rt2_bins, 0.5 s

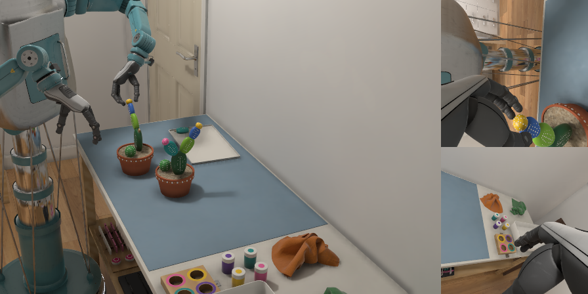R 464 -326 360, 0 0 -100, 100 0 0, 96, tips 15 -12 123, 21 106 124, 4 106 125. L 307 210 239, 46 -43 -77, 86 44 26, 32, tips 15 -23 124, 24 -71 125, 6 -70 125. Base. Camera 1263 -1413 976, -31 84 -44, 93 36 3

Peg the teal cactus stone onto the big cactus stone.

0 128 128 128 128 128 128 0 128 128 128 128 128 128 128 128 128 122 136 139 135 128 122 155 128 131 128 128 125 128 129 125 128 128 128 128
